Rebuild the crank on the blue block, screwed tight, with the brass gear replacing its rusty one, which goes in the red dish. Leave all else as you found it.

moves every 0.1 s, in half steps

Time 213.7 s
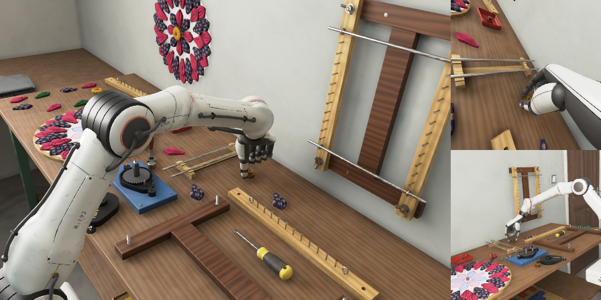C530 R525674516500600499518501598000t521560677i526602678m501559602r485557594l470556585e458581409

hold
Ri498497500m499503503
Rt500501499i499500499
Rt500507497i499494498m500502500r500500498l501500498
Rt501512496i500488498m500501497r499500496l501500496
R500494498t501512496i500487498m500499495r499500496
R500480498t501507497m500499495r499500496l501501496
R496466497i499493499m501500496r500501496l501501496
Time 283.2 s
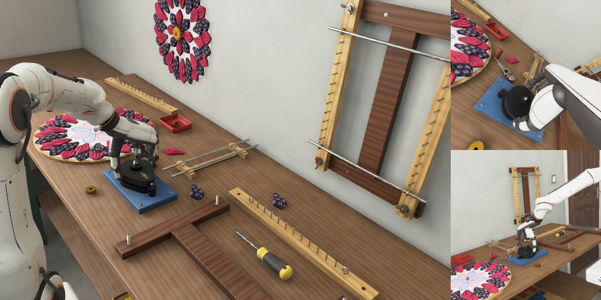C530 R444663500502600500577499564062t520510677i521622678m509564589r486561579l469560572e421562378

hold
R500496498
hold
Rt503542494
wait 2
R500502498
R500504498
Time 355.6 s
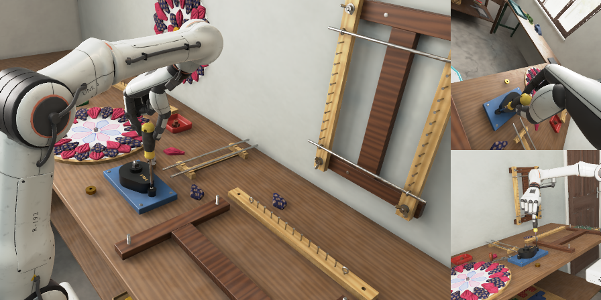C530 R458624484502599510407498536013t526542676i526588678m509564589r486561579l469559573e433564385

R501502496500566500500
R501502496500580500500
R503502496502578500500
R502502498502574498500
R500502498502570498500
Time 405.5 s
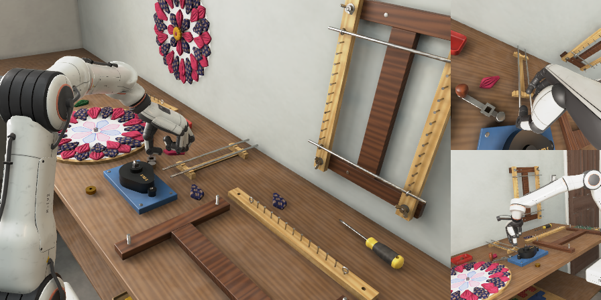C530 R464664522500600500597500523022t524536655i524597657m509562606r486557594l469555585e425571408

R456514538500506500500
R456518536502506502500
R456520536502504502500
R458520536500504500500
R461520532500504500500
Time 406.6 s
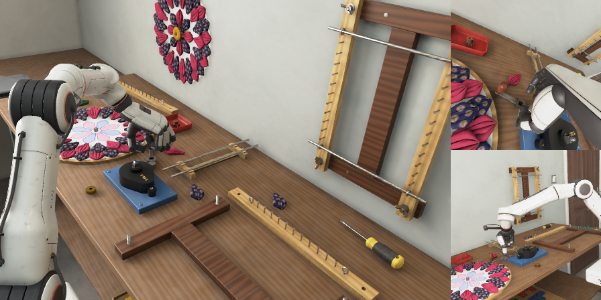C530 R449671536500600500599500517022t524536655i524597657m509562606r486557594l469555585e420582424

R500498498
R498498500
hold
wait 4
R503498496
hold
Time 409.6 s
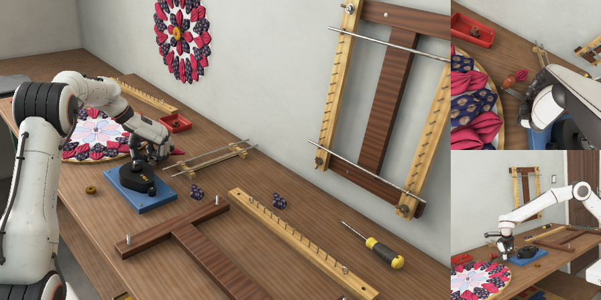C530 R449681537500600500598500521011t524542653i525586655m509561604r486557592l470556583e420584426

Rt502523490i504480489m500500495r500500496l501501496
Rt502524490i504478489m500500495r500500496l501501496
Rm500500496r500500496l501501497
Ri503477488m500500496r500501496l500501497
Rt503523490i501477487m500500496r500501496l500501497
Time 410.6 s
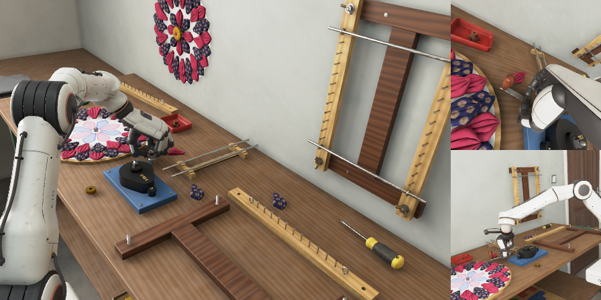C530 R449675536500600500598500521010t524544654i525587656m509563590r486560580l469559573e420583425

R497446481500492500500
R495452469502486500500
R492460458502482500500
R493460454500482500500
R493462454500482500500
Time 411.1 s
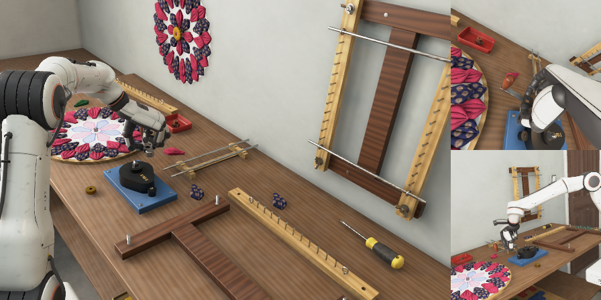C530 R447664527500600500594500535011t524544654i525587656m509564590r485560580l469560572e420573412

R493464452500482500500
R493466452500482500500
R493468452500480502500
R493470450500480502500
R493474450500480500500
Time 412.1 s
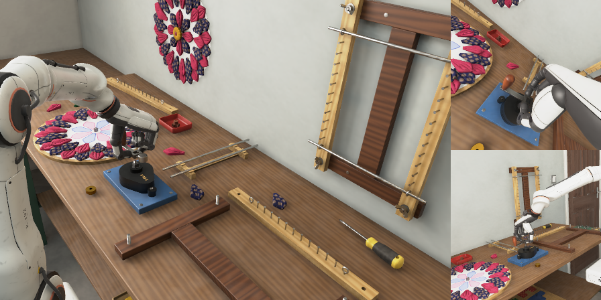C530 R443656503500600500575500566011t524544654i525587656m509564590r485560580l469560572e421562378

R500510488500496500500
hold
hold
hold
hold
R498498500506502503500
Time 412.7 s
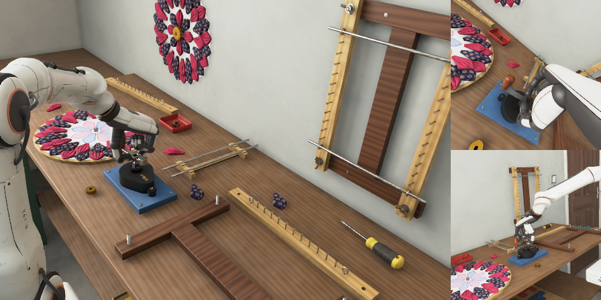C530 R443657502500600500575500567011t524544654i525587656m509564590r485560580l469560572e421561377

R498500500512502504500
R498504498
R500508498
R500510500
R500510498
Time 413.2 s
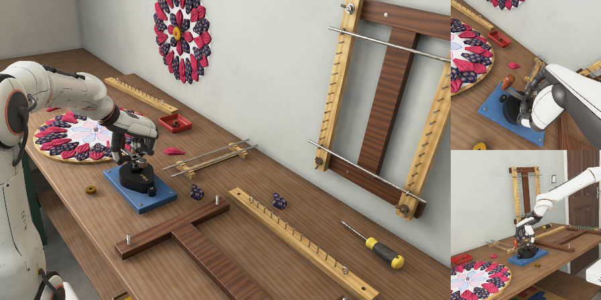C530 R443659503499600505575498566011t524544654i525587656m509564590r485560580l469560572e421561376

R501508496502500500500
R500504498
R500500498
hold
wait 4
R502498498
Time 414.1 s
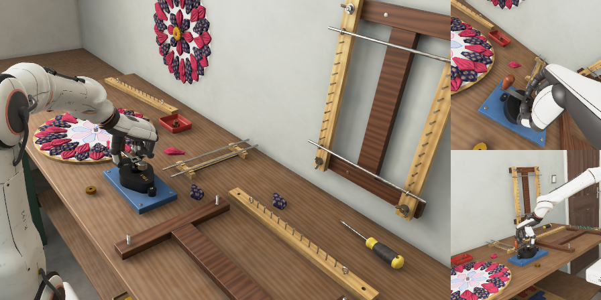C530 R443661503499600506575497566011t524544654i525587656m509564590r485560580l469560572e421561376

R502502498
R500504498
R500504498500496500500
R500502498500494500500
hold
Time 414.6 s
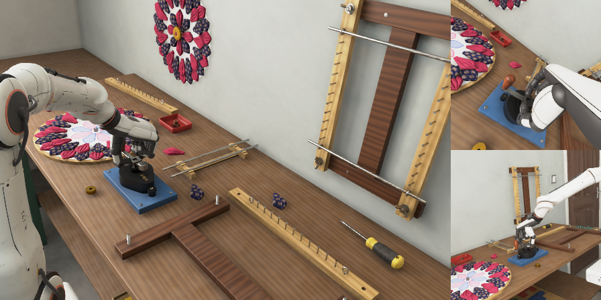C530 R443661503499600506574497567011t524544654i525587656m509564590r485560580l469560572e421561376

R499502496
R499502496500502500500
R501502496500506500500
R503502496500508500500
R502502498500508500500
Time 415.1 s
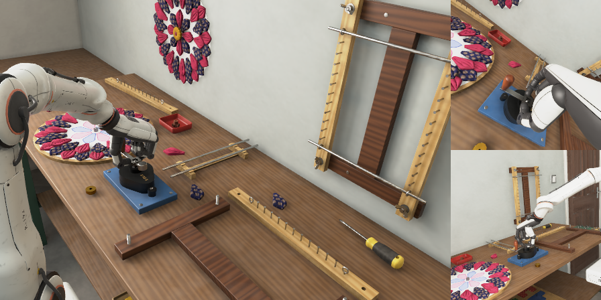C530 R443662502499600505576497565011t524544654i525587656m509564590r485560580l469560572e421561376

R502498500
hold
R500498498500498500500
R500500498500494500500
R500500498
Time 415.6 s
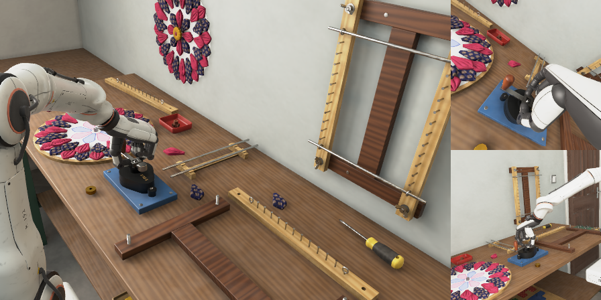C530 R443662502499600505576497565011t524543654i525587656m509564590r485560580l469560572e421561377

R500498498502498500500
hold
hold
R500502498
R500506498
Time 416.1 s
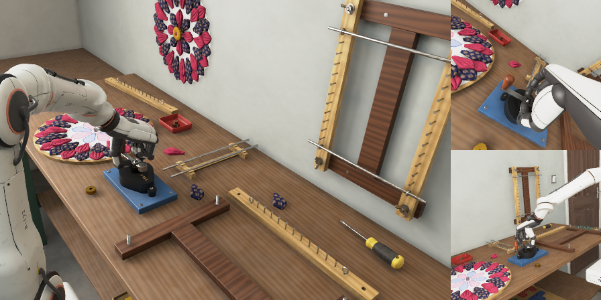C530 R443663502499600506575497566011t524543654i525587656m509564590r485560580l469560572e421561377

R500508498
R500506498
hold
hold
hold
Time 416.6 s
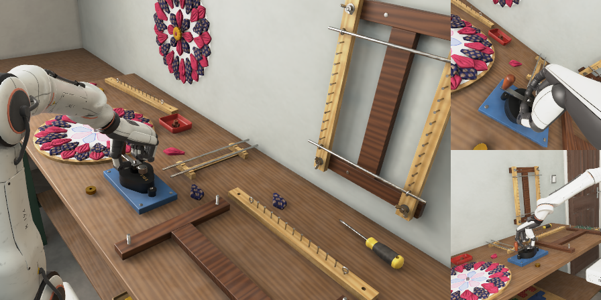C530 R443664502499600506575497566011t524544654i525587656m509564590r485560580l469560572e421561377

R500502498t501512495i502487494
Rt500500501i500499500
Rt500499500i500501500
Rt500498500i500502500
Rt500498500i500502500
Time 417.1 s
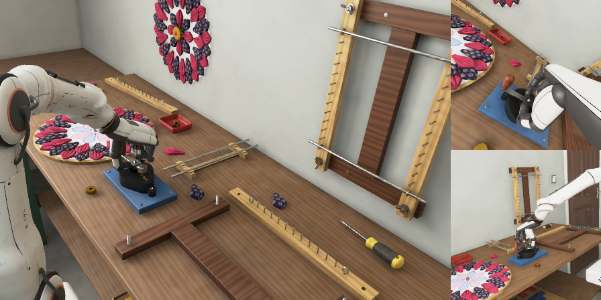C530 R443664503499600506575497566013t524542654i525589656m509564590r485560580l469560572e421561377

Rt500497500i500502500
Rt499492501i499508500m500499506r500500504l501497503
Rt499491502m500498510r500498505l500498504
Rt499492501m500498510r501496506l501498508
Rt500501500m500500508r500498507l501499505
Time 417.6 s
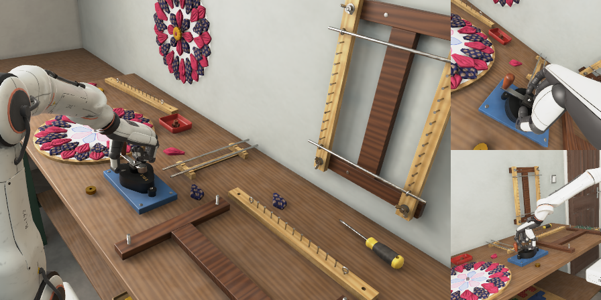C530 R443664502499600506575497566025t523533655i524597656m509561599r486558585l469557577e421562377

Rm500501505r500500506
Rm500501503r500501505l500500502
R502488498m500500502r500500503l500500502
R500472498r500500503l500500502
R500458498l501500502
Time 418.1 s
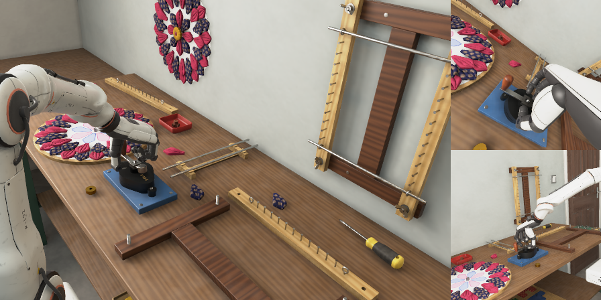C530 R443662502499600506575497566023t523536655i524597656m509562605r486557593l469556582e421561376

R500452498
R500462498l501499502
R500482498
hold
hold
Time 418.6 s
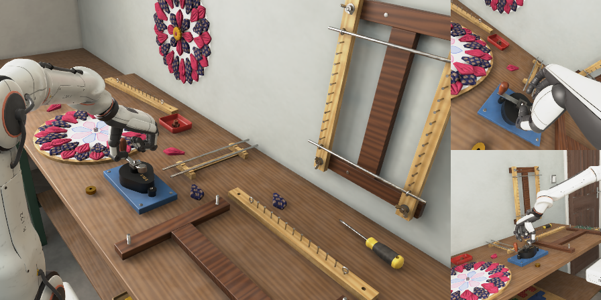C530 R443655502499600506575497566023t523536655i524597656m509562605r486557594l470555585e421561374

hold
hold
hold
R502500498
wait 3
Rt500499501i500501503m500500501
Rt501492510i500512513m499501516
Rt500474521i502531521m498520549
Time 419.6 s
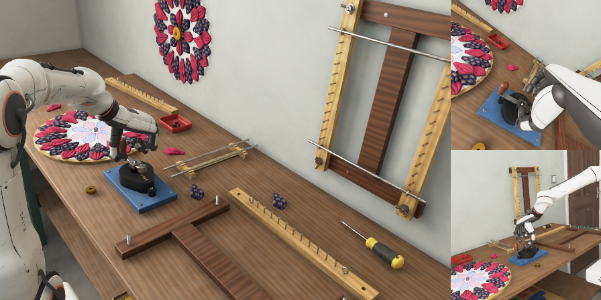C530 R443655503499600506575497566033t524530663i524607668m508562618r486557594l470555585e421561374

Rt501457518i508542515m498552564
Rt498462508i507534504m501581548
Ri507513500m502557519
Rt498491498i503505499m502534502
hold
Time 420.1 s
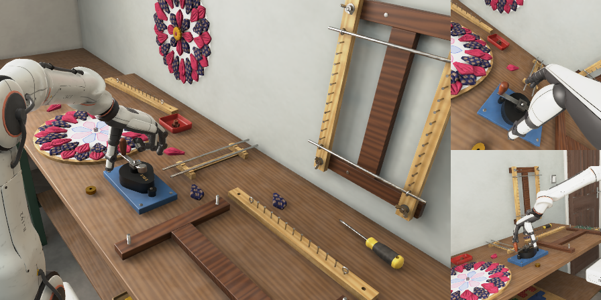C530 R443655503499600506575497566137t522486676i533647678m509646678r486557594l470555585e421561374

Rm500506500
hold
R500492498t500509501i501495500m500495500
R498478498t500515501i501490500m500489500
R495470495500496500500t500515501i500491500m500488500
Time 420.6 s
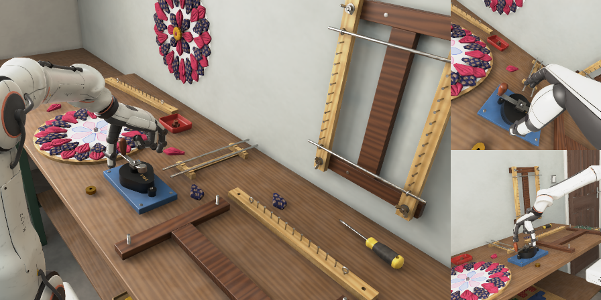C530 R442652502499600506575497566121t522497677i534637680m509641678r486557594l470555585e421561373

R485468492498492500500t499512500i500495498m500488500
R475470488498488500500t499512500i500493499m500488500
R470468485498484500500t500513500i500490500m500488500
R466468483498484500500t500512500i500488500m500488500
R466466483498484500500t500510500i500488500m500488500
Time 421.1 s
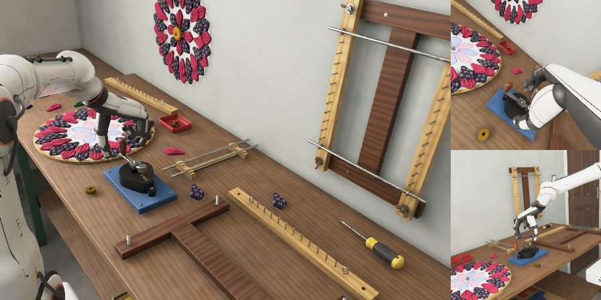C530 R435644499500600504566497575084t521516677i533622678m509621678r486557594l470555585e421561367

R466470483498484502500t500509500i500489500m500488500
R466478483498482502500t500509500i500488500m500488500
R464490484498482500500t500508500i500488500m500488500
R464502482498482500500t500509500i500488500m500488500
R464514482498484502500t500509500i500488500m500495500
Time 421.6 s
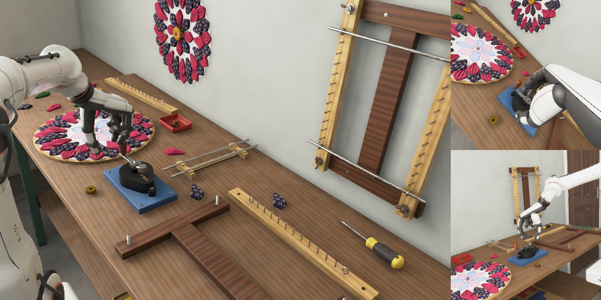C530 R425641495500600502553498585050t521530677i534602678m509601678r486557594l470555585e422561361

R468526483498484502500t500508500i500494500m500495500
R472534486500486500500t500503500i500496500m500496500
R474536486500488500500t500501499i500497499m500498499
R475532488500488502500t501510498i500494499m500495498r500500497l500501497
R477528489498488502500t500501500i500501500m500499500r500500499l500501500
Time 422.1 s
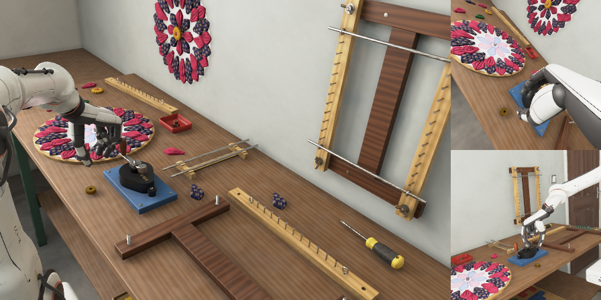C530 R417650492500600501541499591033t522540676i534593677m509595677r486557593l470556583e422561359

R479526489498490500500i500502501l500500501
R481526489500492500500r500500501
R487526492500492500500r500500501
R491528493
R495530495500498502500
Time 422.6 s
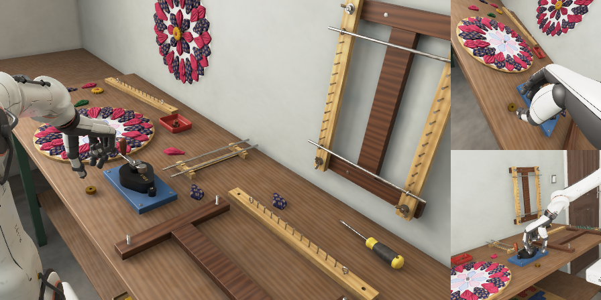C530 R413658490500600500535500594039t521537676i534596678m509596678r486557594l470556585e422561360

R498530498
R500528498
R500526498
R500522498
R502512498
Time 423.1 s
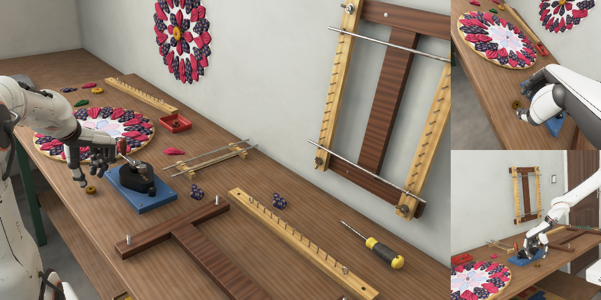C530 R413665489500600500535500594039t521537676i534596678m509596678r486557594l470556585e422561362

R502502498
hold
hold
R500514500
R498528502
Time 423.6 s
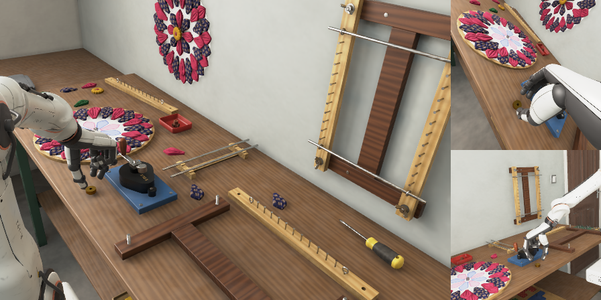C530 R413668490500600500535500594039t521537676i534596678m509596678r486557594l470556585e422561363

R498534500
R498530498
R500526498
R500522498
R502514498
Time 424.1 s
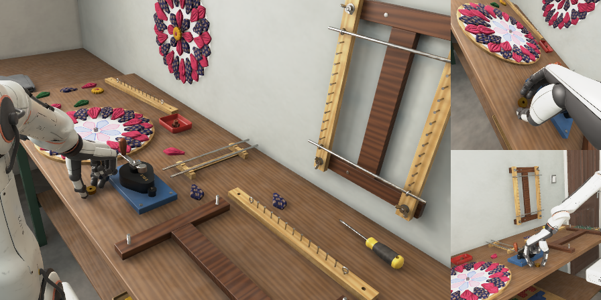C530 R412675490500600500535500594038t521537677i533596678m509596678r486557594l470556585e421561367

hold
Ri500501500
hold
Rt500503500i500497500m500498500
Rt500505500i500495500m500495500
Ri500494500
Rt500504500i500494500m500495500
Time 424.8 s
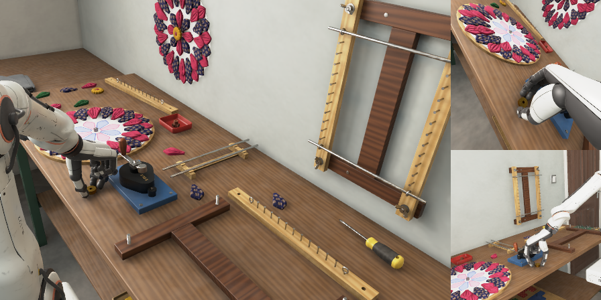C530 R412675490499600500535500594031t521539677i533592678m509592678r486557594l470556585e421561368

Rt500505500i500494500m500495500
Rt500505500i500494500m500495500
Rt500505500i500493499m500495500
Rt500502499i500497499m501500500
Rt501507498i499496499m500498499r500500498l501500498
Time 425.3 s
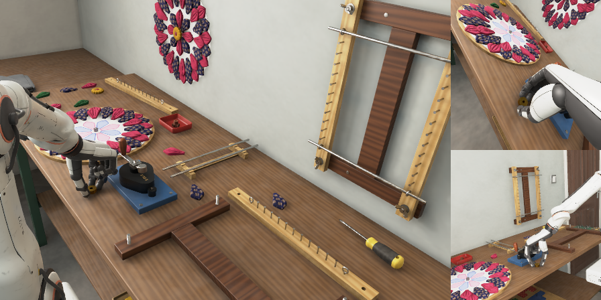C530 R412675490499600500535500594023t521543677i534586678m509587678r486557594l470556585e421561368

Rt501513497i499494498m500495498r500500496l501500496
Rt502516496i499492498m499493497r500500496
Ri499492497r500500496l501501496
Rt501516496i498491497m500493497r500500496l501501496
Rr500500496
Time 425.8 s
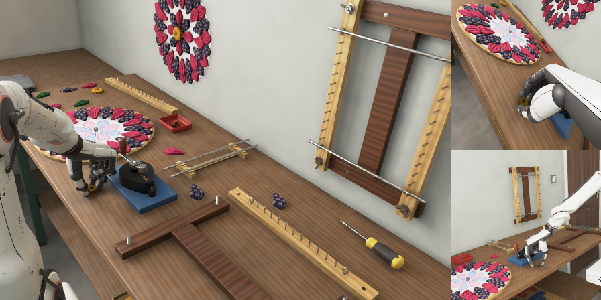C530 R412675490499600500535500594021t521544677i534586678m509586678r486557587l470557578e421561368

R500500498r500501496l500501497
R501486496r500501496l500501497
R503468496
R504450501502498500500r499501497l500501497
R508444503500496500500
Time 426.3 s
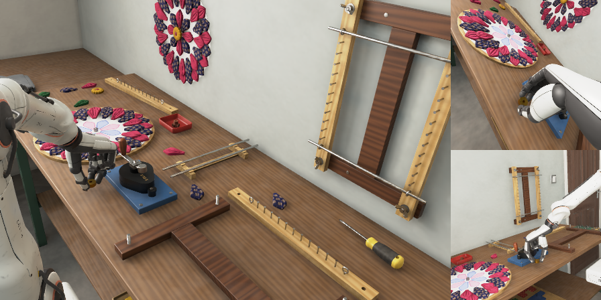C530 R412668490500600501534500594021t521544677i534586678m509586678r486558582l470558574e422561364

R519446507500494500500
R529450508500492500500t502516495r500502499l500501499
R533450511500490500500
R533450511500490500500
R533452511500490500500r499502499
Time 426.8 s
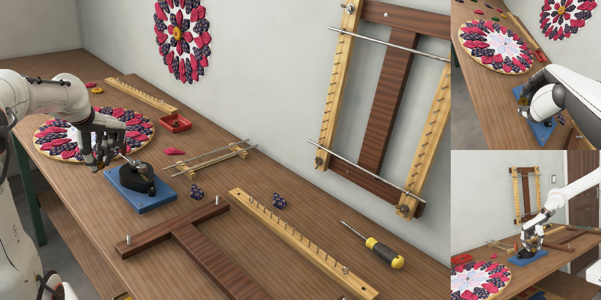C530 R420654493500600500526500597021t521544676i534586678m509586678r486560580l469560572e422561360

R535456511500490500500
R538460514500488498500
R540462514500488498500
R544472515502488500500
R548484517502486500500
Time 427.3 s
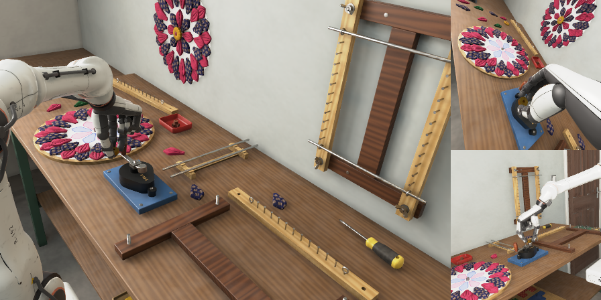C530 R431645497500600500515500599021t521544676i534586678m509586678r485561580l469560572e421561362

R550494518500484500500
R550500518500484500500
R548508517502486500500
R542514514502488498500
R525524506500492498500
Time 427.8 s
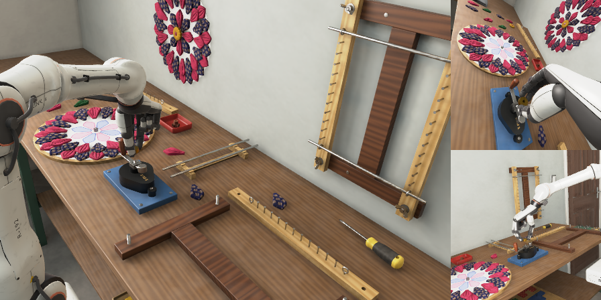C530 R443647502500600500501500600021t521545676i534586678m509586678r485561580l469560572e422561370

R510530501
R502522498
R501512496
hold
R500498498502500500500
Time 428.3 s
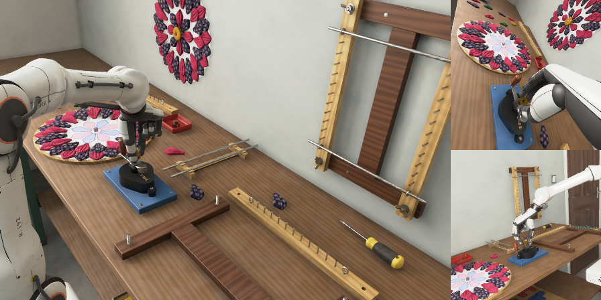C530 R443652502500600500501500600021t521544676i534586678m509586678r485561580l469560572e423561372

hold
R500498498
hold
R499502494
R499506492
R499506494t503516496
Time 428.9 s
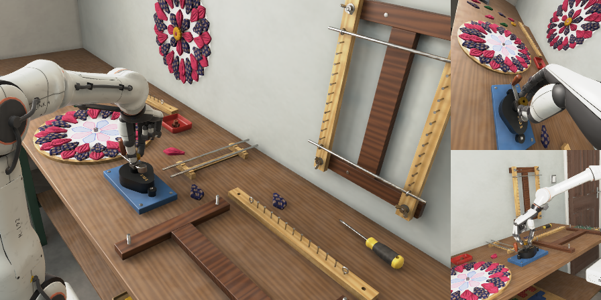C530 R443653502500600500501500600021t521544676i534586678m509586678r485561580l469560572e423561372

R501506496
R500506498
R500508498
R500508498
R500510498
hold
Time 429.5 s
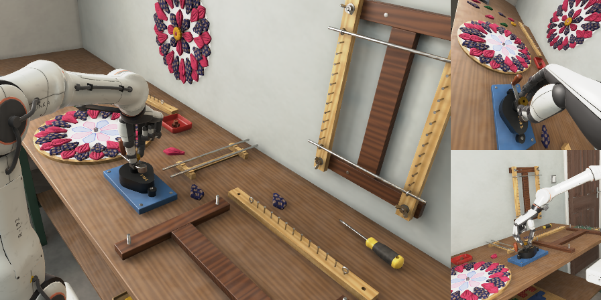C530 R443653502500600501501499600020t522544676i534586678m509586677r485561580l469560572e423561372

hold
hold
R502506498
R502504498
R500502500
hold
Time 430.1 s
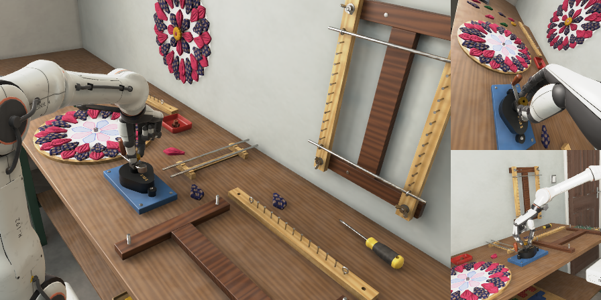C530 R443653502500600500501500600021t522544677i534586678m509586677r485561580l469560572e423561372

R498504498
hold
R499504496
R499504494
R501504494
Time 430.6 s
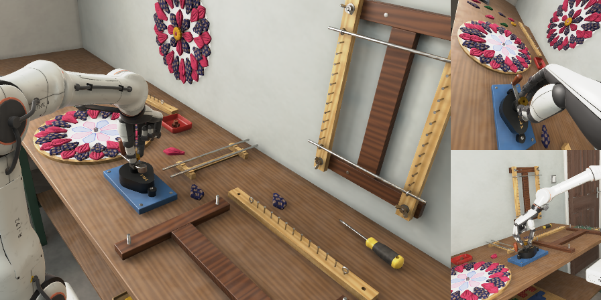C530 R443653501500600501501499600020t522545677i534586678m509586677r485561580l469560572e423561371

hold
R505504497
R504504499
hold
R502500502
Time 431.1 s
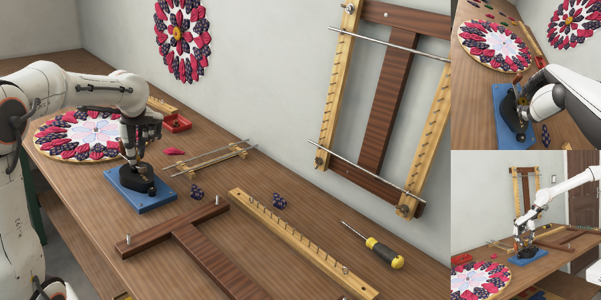C530 R443654501500600500501500600021t523544677i534586678m509585677r485561580l469560572e423561372

R500500502
R500502500
hold
R500502500t500517495i499492498m499495498
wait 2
R500502498500518500500
R500502498498534500500
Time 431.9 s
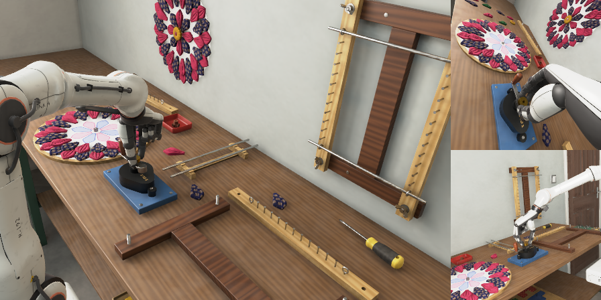C530 R443654501500600500506500600020t521544677i534585678m508585677r485561580l469560572e422561371

R498504498500540500500
R500504498500542500500
R500504498500542500500
R498504498498546500500
R498504498498550498500
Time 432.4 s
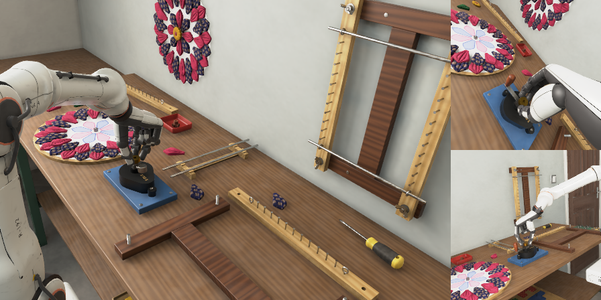C530 R443654501499600501544500590020t520544676i534585678m508586677r485561580l469560572e422561370

R500504498498552498500
R500504498498554500500
R498504498498566500500t504516496m500493498
R498504498496584499500
R498504498496574497500
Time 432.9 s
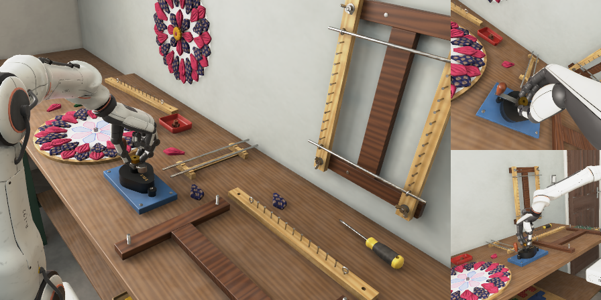C530 R443654501499600501587500549020t521545676i534586679m509586678r485561580l469560572e421562380

R498504500498538498500
R498504498498512500500
hold
hold
R502502498t501508498i499496499m500496499
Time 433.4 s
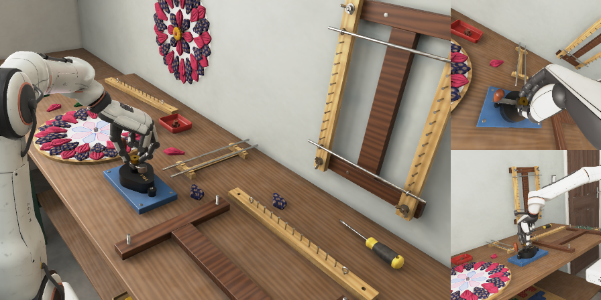C530 R443654501501600501594499533020t521545677i534586679m509586678r485561580l469560572e420563385

R506498501t499500500i500499500m500499500
Rt500499500i500501500m500501500
R502498498500492500500i500502500m500502500
R502496498500464500500t501500500i500503500m500503500
R502494498500438500500t501499500i500504500m500504500
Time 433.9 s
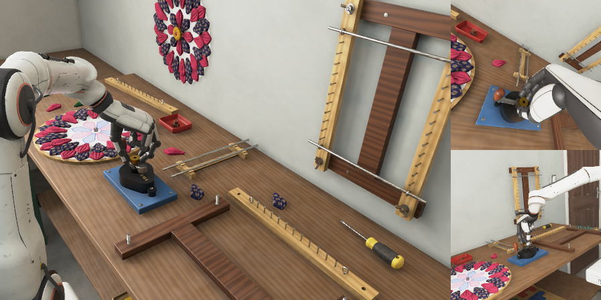C530 R443654502500600499590500544026t521541677i534588679m509588678r485561580l469560572e420562383

R500494498502428500500t500493499i500510500m500509500r500497504l501497503
R500494498504428503500t500486499i500514500m500513500r501496505l500498504
R507496507504450503500t500490500r500498508l501498508
R515498520504480501500t500497500r500499505l501499505
R508500528i499501499r500500503
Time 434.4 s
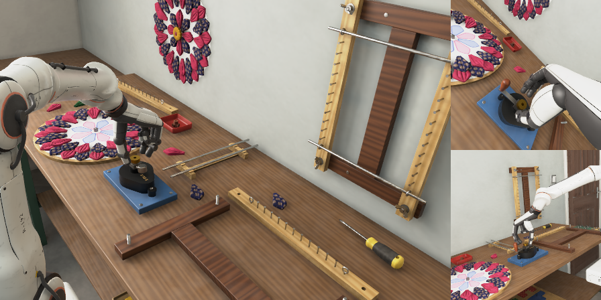C530 R445654504500600500558500582052t521529677i534602679m509602678r486557588l469556580e422561375

R498500528r500500503l500500502
R496498530r500500503l500500502
R503496531t501508499r500500503l500500502
R516498525t501510499r500500503l501500502
R526498518t499511499l501500502
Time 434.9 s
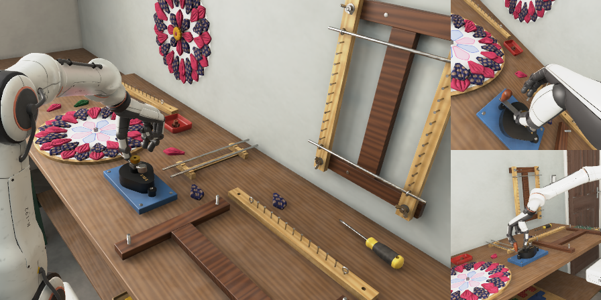C530 R445654512500600500558500581055t525526677i533602678m509602678r486557592l469556583e422562382

R531498507t496510499
R533500495t493507499l500499501
R531500482t490504499
R522498473t489499500
R515494468t493495501
